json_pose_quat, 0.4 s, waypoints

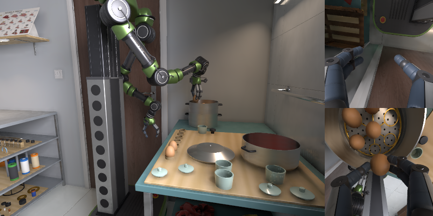R 436 236 1012, 1 -4 -100, 53 -85 4, 33, tips 0 -24 145, 12 25 146, -12 26 147. L 108 221 711, 15 0 -99, -99 0 -15, 64, tips 0 41 145, 12 -40 146, -12 -40 146. Base. Camera 506 -1052 1163, -23 96 -18, 97 23 -1
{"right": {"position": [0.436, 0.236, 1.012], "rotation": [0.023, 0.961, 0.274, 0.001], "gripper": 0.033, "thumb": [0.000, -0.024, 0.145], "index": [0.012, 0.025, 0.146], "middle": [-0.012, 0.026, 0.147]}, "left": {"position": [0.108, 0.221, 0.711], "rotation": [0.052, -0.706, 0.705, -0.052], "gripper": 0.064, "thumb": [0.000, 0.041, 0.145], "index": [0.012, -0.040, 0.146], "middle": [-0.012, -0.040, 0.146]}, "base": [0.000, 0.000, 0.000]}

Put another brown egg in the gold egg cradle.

{"right": {"position": [0.438, 0.247, 0.967], "rotation": [0.018, 0.955, 0.295, 0.005], "gripper": 0.018, "thumb": [0.000, -0.017, 0.144], "index": [0.012, 0.018, 0.144], "middle": [-0.012, 0.019, 0.145]}, "left": {"position": [0.107, 0.219, 0.711], "gripper": 0.063, "thumb": [0.000, 0.040, 0.145]}}
